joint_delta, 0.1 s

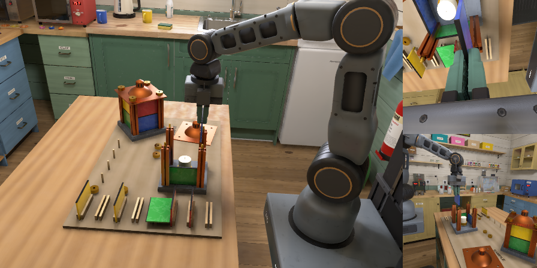R joints 30 -1 115 0 66 60, 369 -176 236, 0 0 -100, -100 0 0, 3. Torso joints 512. Base. Camera 363 598 649, 1 -86 -52, -100 -4 5

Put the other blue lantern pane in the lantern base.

R510507518495474488497 B500500500
